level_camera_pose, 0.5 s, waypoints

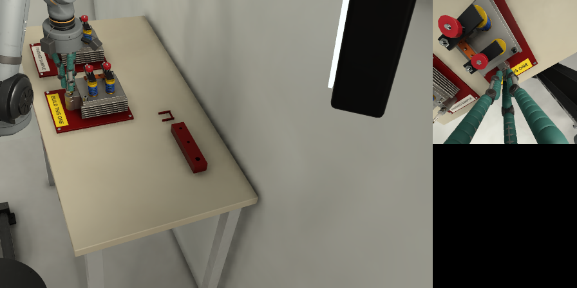R -305 861 1053, 0 100 0, 54 0 -84, 12. Base. Camera 1808, 10 70 71, 99 -15 0
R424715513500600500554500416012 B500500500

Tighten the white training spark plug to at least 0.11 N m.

R424715513500600500552500415008
